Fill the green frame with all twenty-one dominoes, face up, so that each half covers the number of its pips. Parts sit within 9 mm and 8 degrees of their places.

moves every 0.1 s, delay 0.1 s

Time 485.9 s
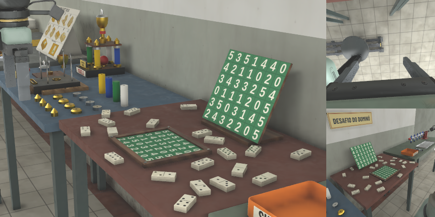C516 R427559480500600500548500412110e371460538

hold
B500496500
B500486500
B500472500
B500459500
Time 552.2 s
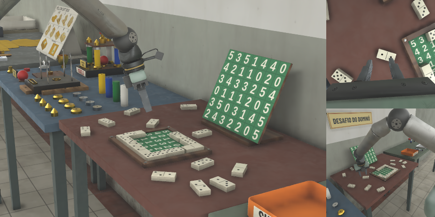C516 R486608619527596499522492403040e413499572

R475508547496461515500
R479510539495467512500
R485511529495476509500
R491509517497485505500
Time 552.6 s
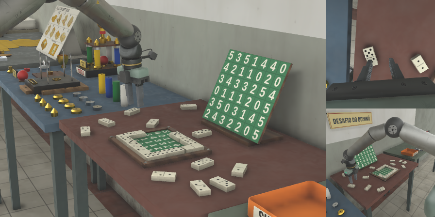C516 R475611639505600502573498432040e424511573

R496505507
R499501501500499501500
hold
hold
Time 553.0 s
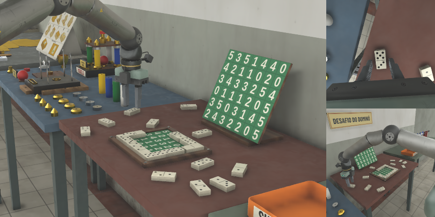C516 R473613644500600500582500442040e426518576

R499507500
R500513500
R500511500
R500504500500500500460
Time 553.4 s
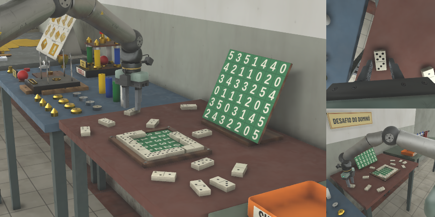C516 R473616644500600500581500442040e426519576

hold
hold
hold
R500498500
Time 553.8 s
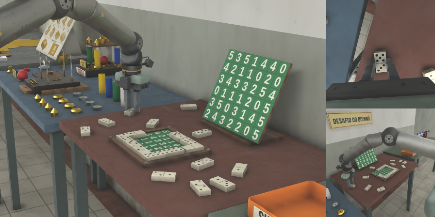C516 R473617644500600500581500442027e426520576

R500489500
R501480498500499500500
R507478487500493500500
R514482474500485500500
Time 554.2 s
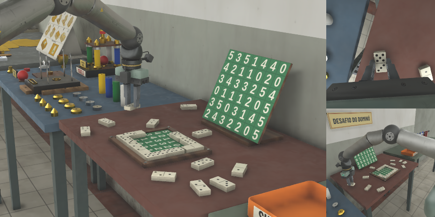C516 R473611643500600500583500444027e426517575

R522487460500478500500
R526492450500472500500
R529496446500470500500
R529498446500470500500
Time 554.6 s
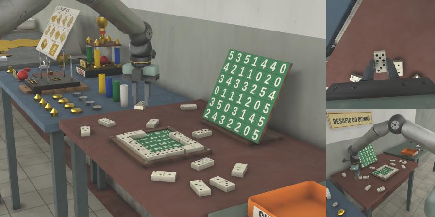C516 R483606624500600500597500477027e431506565

R528500446500469500500
R528502446500469500500
R527504449500472500500
R524506454499475500500
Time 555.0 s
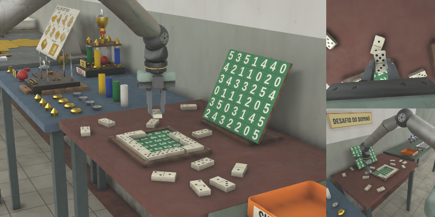C516 R496607600500600500598500522027e440499549

R519507464499480500500
R513507476500485500500
R507505488500492500500
hold
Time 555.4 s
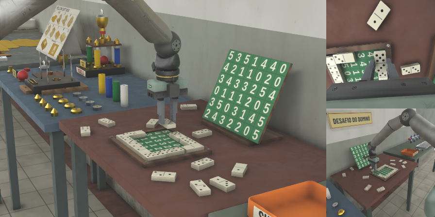C516 R503609586500600500588500548027e446499538

hold
hold
R500508500
R500515500
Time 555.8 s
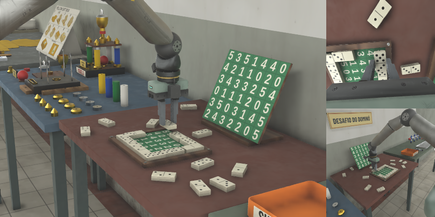C516 R503610586500600500587500548027e447499537

R501513499
R502505499
R502502499
R501501500500500500510
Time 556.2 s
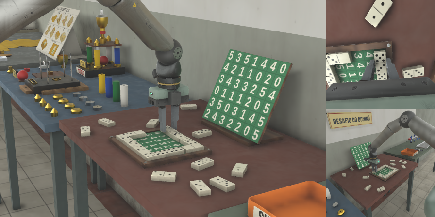C516 R504615586500600500588500548027e448502538

R500500500500500500509
hold
hold
R500499500
R500492500
